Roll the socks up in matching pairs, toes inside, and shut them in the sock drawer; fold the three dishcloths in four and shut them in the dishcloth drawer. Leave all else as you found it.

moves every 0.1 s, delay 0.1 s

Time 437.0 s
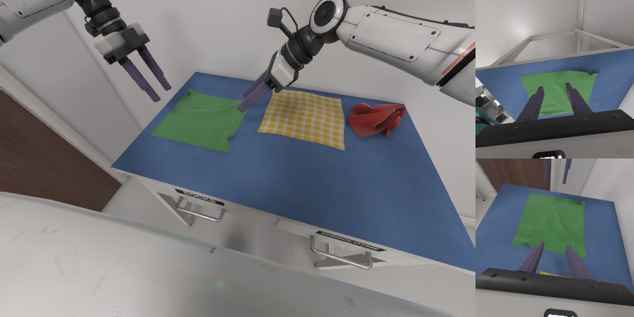C554 R505578354441579516527500596056e586527280 L440578365536593490527500596056e398523299 E514554

hold
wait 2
R499500500
hold
hold
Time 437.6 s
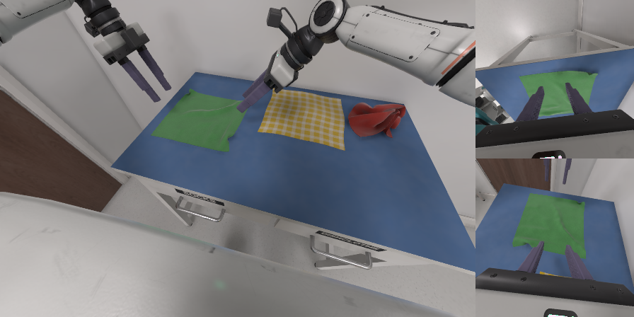C554 R505578354441579516527500596056e586527280 L440578364536593490527500596056e397523299 E514554

hold
R496507499 L502507502
R492514497 L505515504
R490519497 L507520505
R490520497 L507521504
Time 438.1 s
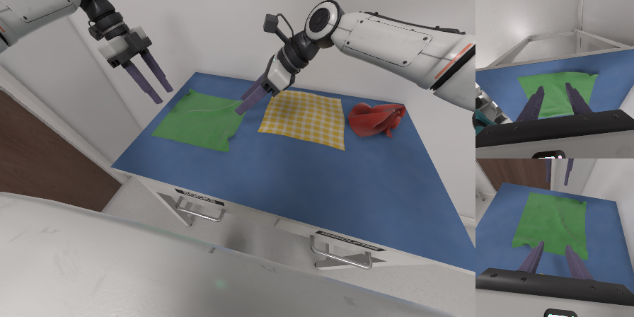C554 R503581353441579516527500596056e586528280 L442581365536593490527500596056e398524300 E514554

R490520497 L505520504
R491518498 L504518503
R494514500 L502515501
R497511501 L501511500
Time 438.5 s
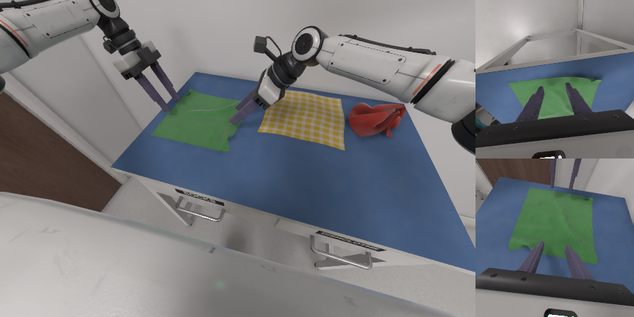C554 R499590352441579516527500596056e584533281 L444590367536593490527500596056e400528301 E514554

R498508501 L500509500
R498507500 L500508500
R498506500 L500506500e501498501
R499505500 L500504500
